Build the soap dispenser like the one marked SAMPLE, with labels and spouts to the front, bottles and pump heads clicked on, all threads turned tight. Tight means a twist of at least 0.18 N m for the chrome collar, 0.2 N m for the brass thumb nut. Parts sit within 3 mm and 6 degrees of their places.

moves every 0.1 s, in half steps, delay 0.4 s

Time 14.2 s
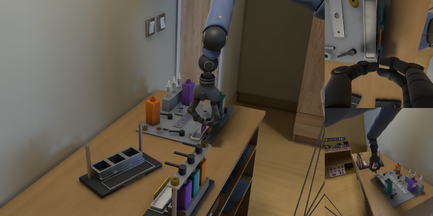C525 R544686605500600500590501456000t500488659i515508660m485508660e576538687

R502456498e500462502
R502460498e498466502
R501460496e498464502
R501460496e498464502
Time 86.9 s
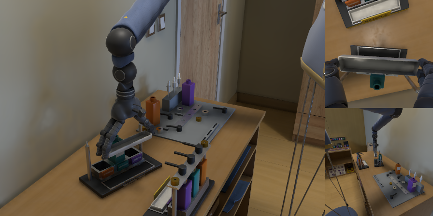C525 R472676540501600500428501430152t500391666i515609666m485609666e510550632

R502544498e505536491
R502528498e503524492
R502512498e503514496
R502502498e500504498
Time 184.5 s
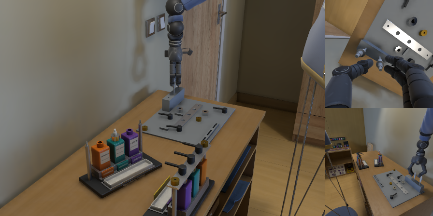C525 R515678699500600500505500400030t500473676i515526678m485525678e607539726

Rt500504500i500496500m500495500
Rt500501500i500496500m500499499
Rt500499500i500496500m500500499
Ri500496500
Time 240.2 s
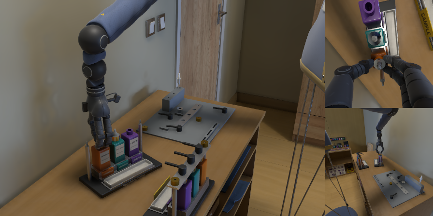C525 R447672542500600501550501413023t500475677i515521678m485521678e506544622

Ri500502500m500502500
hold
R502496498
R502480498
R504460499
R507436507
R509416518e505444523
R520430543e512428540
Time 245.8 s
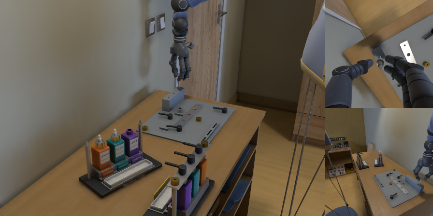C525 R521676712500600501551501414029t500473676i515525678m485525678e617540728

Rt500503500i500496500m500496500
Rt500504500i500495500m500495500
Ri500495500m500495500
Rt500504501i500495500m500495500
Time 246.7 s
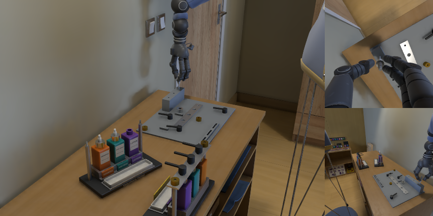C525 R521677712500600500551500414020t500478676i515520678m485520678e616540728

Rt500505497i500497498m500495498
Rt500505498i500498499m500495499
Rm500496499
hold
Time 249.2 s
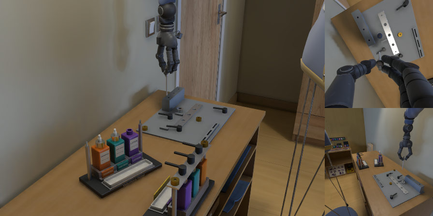C525 R504650662500600501557500418012t500481677i515516678m485517678e588532719

R468482400498496500500e427490451
R468482400498496500500e427486447
R468480400498494502500e426468438
R468480400500494502500e427460432
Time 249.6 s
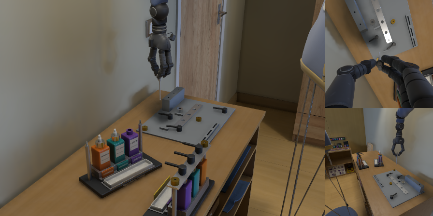C525 R496646640500600501560500420012t500481677i515516678m485517678e570528710

R470480401500496500500
R470480401500496500500
R468480400498496500500
R470482402498496500500e439486424
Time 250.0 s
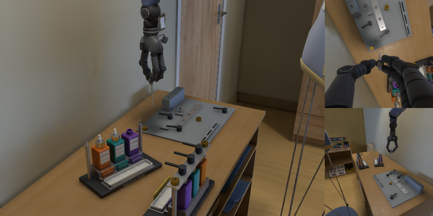C525 R489643618500600500563500422012t500481677i515516678m485517678e553523697

R470480402500496502500e442458416
R468480402500496502500e446462415
R470484401500496500500e448484415
R473492409500496500500e455500424
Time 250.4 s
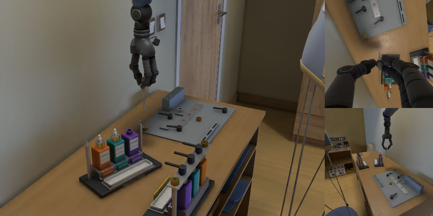C525 R481639596501600500566499424012t500481677i515516678m485517678e537519681

R481508437498496502500
R492520471
R499516492t500505498
R504506499t500504499i500498500
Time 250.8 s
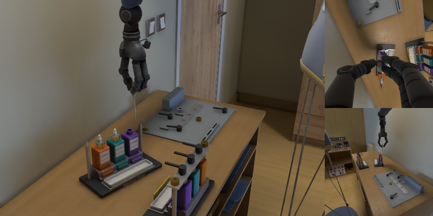C525 R474636574501600500568500426012t500481677i515516678m485517678e524512661

hold
hold
Rt500504498
hold
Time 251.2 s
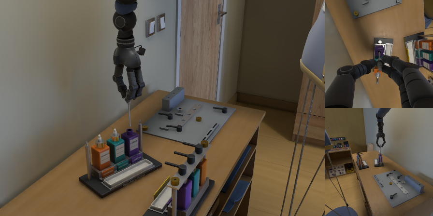C525 R471639566500600499569499428012t500481677i515516678m485517678e520514654

hold
hold
R502498500
R502498500
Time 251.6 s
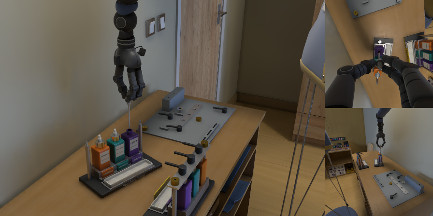C525 R471639565500600499569499428012t500481677i515516678m485517678e520514654

hold
R504496499502500500500
hold
hold
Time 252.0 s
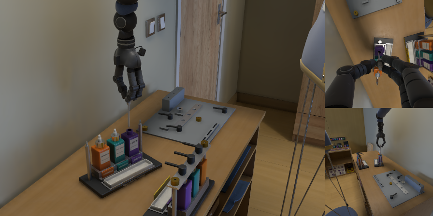C525 R471640566500600499569499428012t500481676i515516678m485517678e520514654

R502498498
hold
hold
hold
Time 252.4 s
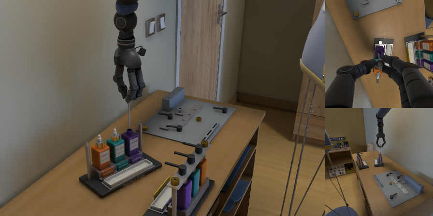C525 R471639566500600500569500428012t500481676i515516678m485517678e520514654

hold
hold
R503496496
hold
hold
R503498496
hold
hold
hold
R502496498
hold
hold
Rt500503499i500497499
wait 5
R503498496498500498500
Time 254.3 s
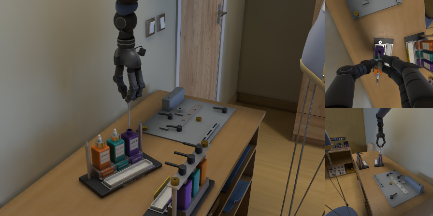C525 R471640566500600500569500428012t500481676i515516678m485517678e520514654

R501498496497500495500
R501498496497500495500
R500502498
R500506498
R502508498
R502508498500500500500
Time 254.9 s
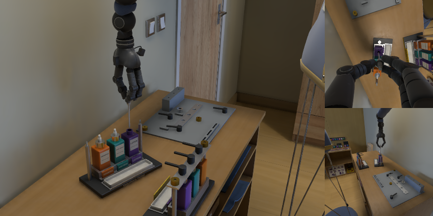C525 R471640565502600498569497428012t500481676i515516678m485517678e520515654

R502506498
R505506497
R505508497
R502508498
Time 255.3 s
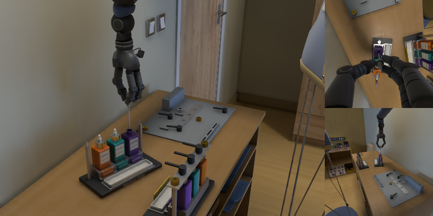C525 R471642565503600498569496428012t500481676i515516678m485517678e520516654

R502508498
hold
R502500498
hold
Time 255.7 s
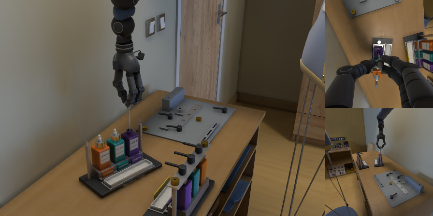C525 R471644565503600498569496428012t500481676i515516678m485517678e519517654

hold
hold
R503514496
R503532496e495520495
R502546498e493526493
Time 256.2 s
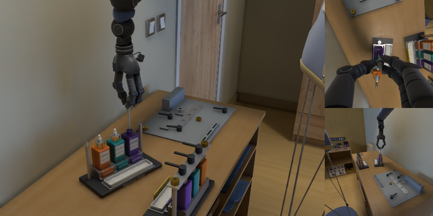C525 R471645566503600498569496428012t500481676i515516678m485517678e519518654

R502550500e493530493
R502552498
R502550498
R504542499
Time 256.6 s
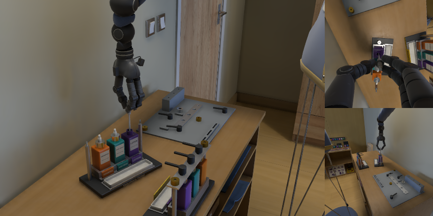C525 R471650565503600498569496428012t500481676i515516678m485517678e518520653

R502530498
R502512498
hold
R503496496
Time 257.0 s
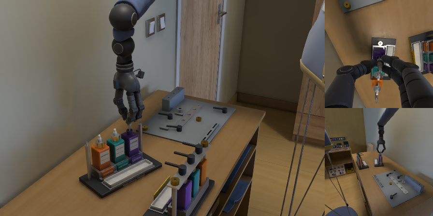C525 R471662566504600498569496428012t500481676i515516678m485517678e517527651

hold
R502498498i500496498
R502502498
R502506498
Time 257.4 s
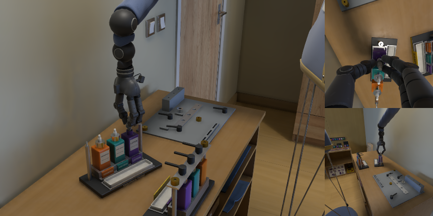C525 R471665566503600498569496428012t500481676i515516678m485517678e517530651

R502508498
R502506498
R502506498
R502508498
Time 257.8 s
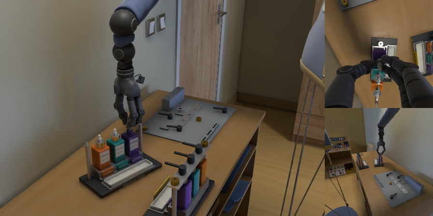C525 R471666565503600498569496428012t500481677i515515677m485517678e516530651

R502508498
R502508498
R502508498
R502508498
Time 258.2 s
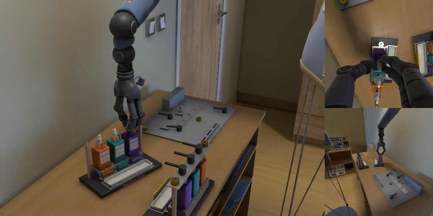C525 R470668566503600498569496428012t500481677i515515677m485517678e516532650

R502506498
R502506498
R502496498t500504499
hold
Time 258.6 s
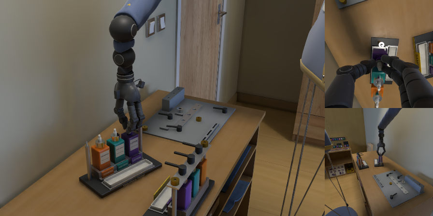C525 R471671566503600498569496428012t500481677i515515677m485517678e516533650

Ri500498500
hold
hold
hold
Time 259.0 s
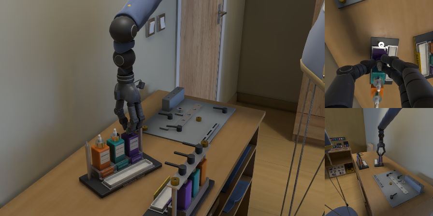C525 R471671565503600497569496428012t500481677i515514677m485516678e516534650

Rt500503499i500498499m500497499
Rt500501500i500499500m500499500
R502496498t500499500i500501500m500501500
Rt500497500i500503500m500503500
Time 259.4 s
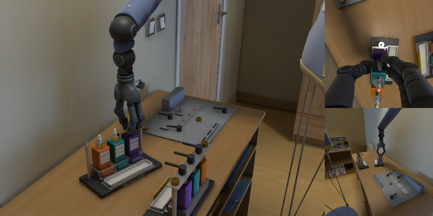C525 R471671565503600498569496428012t500481677i515515678m485516678e516534650

Rt500496500i500504500m500504500
Rt500495500i500507500m500506500
Rt500492500i500511500m500510500
Ri500509500m500508500
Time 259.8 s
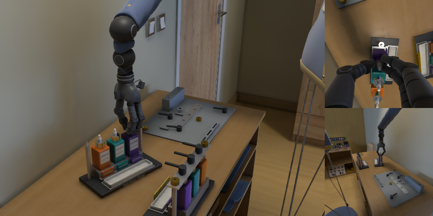C525 R471671565503600498569496428014t500480677i515516678m485517678e516534650

Rm500505500
hold
hold
R502496498
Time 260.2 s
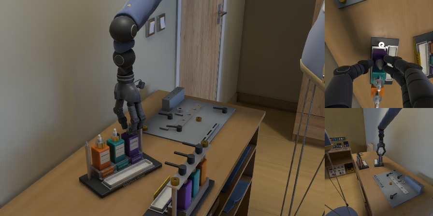C525 R471671566503600498569496428029t500473677i515524678m485525678e516534650

R502490498
R502472498
R505452505500498500500
R513438522500490500500
R524440544500484500500
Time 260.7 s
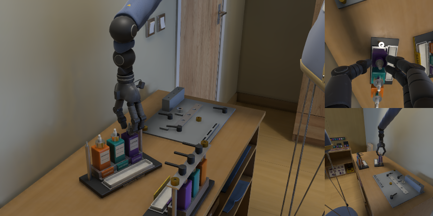C525 R471671566503600498569496428035t500470677i515528678m485528678e516534650

R534462568500478500500e536470560
R542486585500474500500e546480574
R545498592500474500500e550492574
R545498594500474500500e554494575
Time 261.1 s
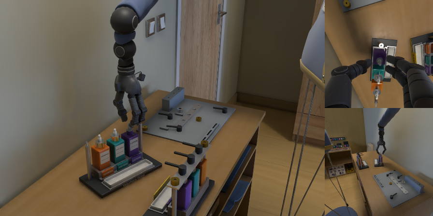C525 R472662568503600498571496430035t500470677i515528678m485528678e518528654

R543496589500474502500e559494578
R546498588502474502500e558496569
R545498590502474500500
R545498590500474500500e572522575
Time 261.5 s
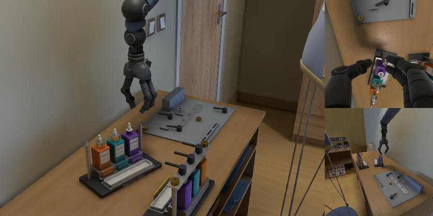C525 R480658586503600498583497444035t500470677i515528678m485528678e528523670

R543496591500474500500e579530579
R545498592502474500500
R543496591502476500500
R544498587502476500500
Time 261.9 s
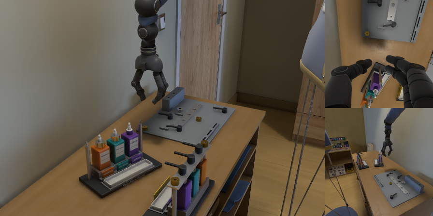C525 R489658606502600498593498462035t500470677i515528678m485528678e542522687

R543502589502474500500e584508559
R543506589500474502500e583510551
R543512589500474502500e588528550
R542518587502474500500e586538547
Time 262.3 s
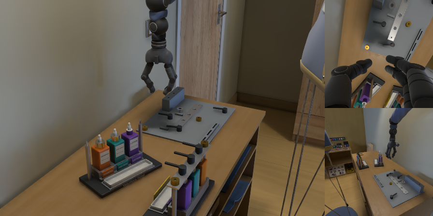C525 R499658627501600498598498481035t500470677i515528678m485528678e560526703

R542528587502474500500
R538538581502474502500
R537552574502474502500
R533562566502474500500
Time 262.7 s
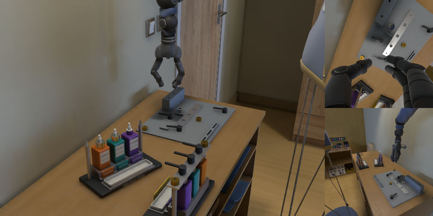C525 R508660647500600498600500502035t500470677i515528678m485528678e580529715

R527574553502474500500
R520584539502474502500
R514590526502476502500e486518496
R510584516502478502500
